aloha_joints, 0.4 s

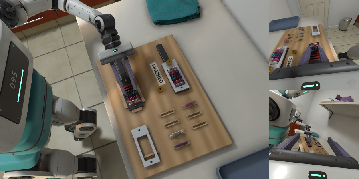R joints -12 45 55 117 -38 94 -60, 290 -302 332, 26 96 -7, 93 -24 27, 128. L joints 22 55 -36 120 -90 49 -39, 418 78 75, 23 -81 -54, -96 -27 0, 33. Torso joints 326. Camera 486 -292 849, -6 43 -90, 99 -7 -10
[0.384, 0.953, -0.626, 2.095, -1.579, 0.863, -0.681, 0.26, -0.210, 0.783, 0.968, 2.040, -0.667, 1.638, -1.047, 1.00, 0.326]

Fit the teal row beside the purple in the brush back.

[0.379, 0.952, -0.627, 2.087, -1.577, 0.861, -0.693, 0.23, -0.210, 0.783, 0.968, 2.040, -0.667, 1.638, -1.047, 1.00, 0.326]
